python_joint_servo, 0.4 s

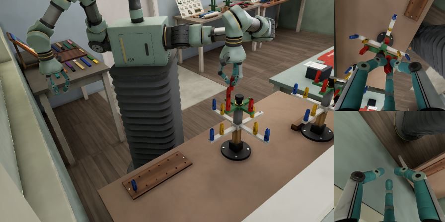R joints 151 -17 145 125 28 54 39, 369 -298 364, 0 0 -100, 37 93 0, 26, tips 0 -21 146, 18 10 146, -19 10 147. L joints 122 86 -95 120 -131 143 -103, 317 447 375, 0 -1 -100, 11 -99 1, 7, tips 0 10 145, 12 -7 145, -9 -5 146. Torso joints 413. Base. Camera 1203 400 829, -81 -21 -55, -18 98 -10
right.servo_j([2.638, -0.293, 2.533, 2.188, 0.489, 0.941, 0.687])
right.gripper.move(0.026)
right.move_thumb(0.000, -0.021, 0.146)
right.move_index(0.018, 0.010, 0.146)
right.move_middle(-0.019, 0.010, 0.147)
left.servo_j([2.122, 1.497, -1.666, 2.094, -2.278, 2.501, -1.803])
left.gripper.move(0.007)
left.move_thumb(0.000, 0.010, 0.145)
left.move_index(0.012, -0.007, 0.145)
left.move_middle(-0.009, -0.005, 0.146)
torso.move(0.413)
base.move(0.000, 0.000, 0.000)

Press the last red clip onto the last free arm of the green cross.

right.servo_j([2.636, -0.293, 2.532, 2.185, 0.488, 0.942, 0.688])
left.servo_j([2.131, 1.684, -1.652, 2.030, -2.577, 2.726, -1.710])
left.gripper.move(0.000)
left.move_thumb(0.000, -0.003, 0.138)
left.move_index(-0.009, 0.003, 0.132)
left.move_middle(0.012, 0.004, 0.131)
